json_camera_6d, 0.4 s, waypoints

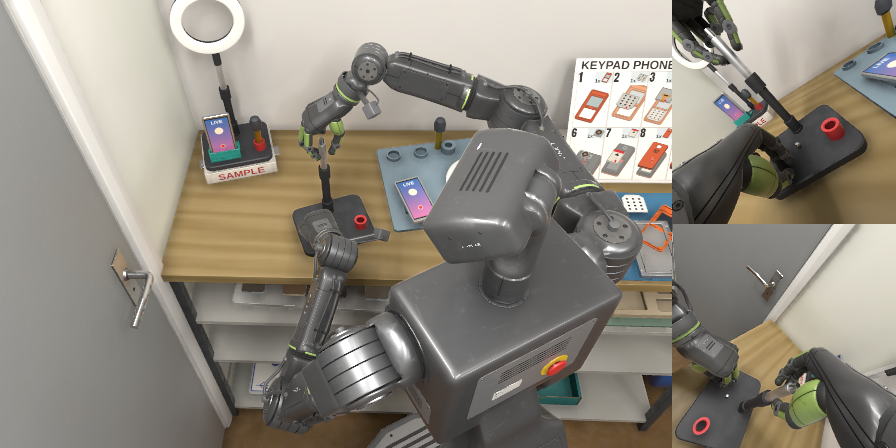R -25 -155 1321, 5 62 78, -98 17 -7, 17, tips 15 31 124, 24 63 125, 6 63 125, -9 40 65, -21 39 59. L -26 33 1403, -5 38 93, 32 88 -34, 1, tips 15 -40 123, 24 -56 125, 6 -56 125, -10 -40 66, -22 -39 60. Base. Camera 1148, -5 -62 -78
{"right": {"position": [-0.025, -0.155, 1.321], "rotation": [0.178, 0.765, -0.619, -0.983, 0.170, -0.072], "gripper": 0.017, "thumb": [0.015, 0.031, 0.124], "index": [0.024, 0.063, 0.125], "middle": [0.006, 0.063, 0.125], "ring": [-0.009, 0.040, 0.065], "little": [-0.021, 0.039, 0.059]}, "left": {"position": [-0.026, 0.033, 1.403], "rotation": [0.945, -0.284, 0.165, 0.324, 0.882, -0.342], "gripper": 0.001, "thumb": [0.015, -0.040, 0.123], "index": [0.024, -0.056, 0.125], "middle": [0.006, -0.056, 0.125], "ring": [-0.010, -0.040, 0.066], "little": [-0.022, -0.039, 0.060]}, "base": [0.000, 0.000, 0.000]}

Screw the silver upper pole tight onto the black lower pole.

{"right": {"position": [-0.028, -0.155, 1.323], "rotation": [0.572, 0.627, -0.528, -0.819, 0.472, -0.327], "gripper": 0.011, "thumb": [0.015, 0.035, 0.124], "index": [0.024, 0.059, 0.125], "middle": [0.006, 0.063, 0.125], "ring": [-0.010, 0.040, 0.066], "little": [-0.021, 0.039, 0.059]}, "left": {"position": [-0.027, 0.045, 1.416], "rotation": [0.944, -0.281, 0.171, 0.326, 0.874, -0.360], "gripper": 0.022, "thumb": [0.015, -0.020, 0.127], "index": [0.024, -0.056, 0.125], "middle": [0.006, -0.056, 0.125], "ring": [-0.010, -0.040, 0.066], "little": [-0.021, -0.039, 0.060]}, "base": [0.000, 0.000, 0.000]}
